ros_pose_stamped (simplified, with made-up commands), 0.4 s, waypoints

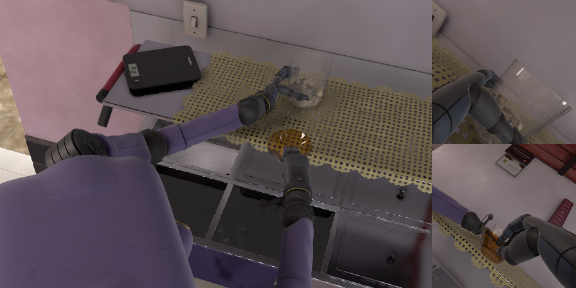R 527 256 1287, 29 71 -64, 25 59 77, 0, tips 17 35 104, 26 48 106, 7 48 106. L 684 541 1265, 98 -16 -11, -16 -99 0, 83, tips 16 15 101, 26 -97 103, 7 -97 103. Camera 44 -616 2379, 22 65 -73, 95 -30 2
right_pose: {position: {x: 0.5272, y: 0.2561, z: 1.2866}, orientation: {x: 0.176, y: 0.889, z: 0.414, w: 0.082}}
right_gripper: {position: 0.0000}
right_thumb: {thumb_x: 0.0169, thumb_y: 0.0354, thumb_z: 0.1043}
right_index: {index_x: 0.0263, index_y: 0.0482, index_z: 0.1057}
right_middle: {middle_x: 0.0072, middle_y: 0.0482, middle_z: 0.1057}
left_pose: {position: {x: 0.6838, y: 0.5414, z: 1.2652}, orientation: {x: 0.743, y: -0.058, z: 0.665, w: 0.053}}
left_gripper: {position: 0.0826}
left_thumb: {thumb_x: 0.0164, thumb_y: 0.0154, thumb_z: 0.1013}
left_index: {index_x: 0.0263, index_y: -0.0965, index_z: 0.1030}
left_middle: {middle_x: 0.0072, middle_y: -0.0965, middle_z: 0.1030}

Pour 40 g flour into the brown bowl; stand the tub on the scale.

right_pose: {position: {x: 0.5273, y: 0.2561, z: 1.2863}, orientation: {x: 0.176, y: 0.889, z: 0.415, w: 0.082}}
right_gripper: {position: 0.0005}
right_thumb: {thumb_x: 0.0208, thumb_y: 0.0543, thumb_z: 0.0953}
right_index: {index_x: 0.0263, index_y: 0.0352, index_z: 0.0997}
right_middle: {middle_x: 0.0072, middle_y: 0.0342, middle_z: 0.0967}
left_pose: {position: {x: 0.6848, y: 0.5422, z: 1.2652}, orientation: {x: 0.741, y: -0.061, z: 0.667, w: 0.051}}
left_gripper: {position: 0.0795}
left_thumb: {thumb_x: 0.0173, thumb_y: 0.0042, thumb_z: 0.1045}
left_index: {index_x: 0.0263, index_y: -0.0860, index_z: 0.1064}
left_middle: {middle_x: 0.0072, middle_y: -0.0909, middle_z: 0.1054}
